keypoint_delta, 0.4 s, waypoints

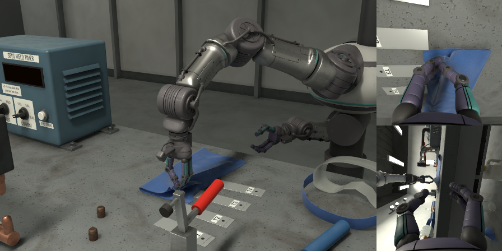R 184 406 1025, -83 0 -56, -10 98 15, 30, tips 0 -21 96, 8 20 97, -8 20 96. L -25 375 722, -2 100 1, -82 -2 57, 0, tips 0 4 97, 8 -1 98, -8 -2 98. Camera 1272, -1 33 94, 100 2 0

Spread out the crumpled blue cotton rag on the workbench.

R500500500501496499500504501t500500500i500500500m500500500 L514508489504501500502501498t500483490i500515492m500513493
